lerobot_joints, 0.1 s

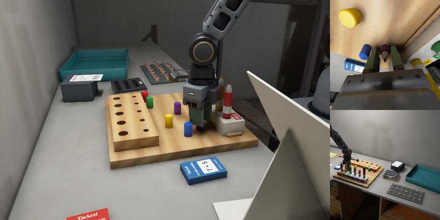R joints 13 24 125 0 31 33, 416 -80 60, -1 0 -100, -72 -69 0, 30. Torso joints 464. Base. Camera 610 550 386, -14 -90 -42, -99 16 -2
{"j1.pos": 12.8, "j2.pos": 24.4, "j3.pos": 124.7, "j4.pos": 0.0, "j5.pos": 31.2, "j6.pos": 33.2, "grip.pos": 32, "t1.pos": 464.2, "forward.pos": 0.0, "left.pos": 0.0, "turn_left.pos": 0.0}

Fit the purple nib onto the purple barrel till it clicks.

{"j1.pos": 12.8, "j2.pos": 24.4, "j3.pos": 124.7, "j4.pos": 0.0, "j5.pos": 31.2, "j6.pos": 33.2, "grip.pos": 0, "t1.pos": 464.2, "forward.pos": 0.0, "left.pos": 0.0, "turn_left.pos": 0.0}
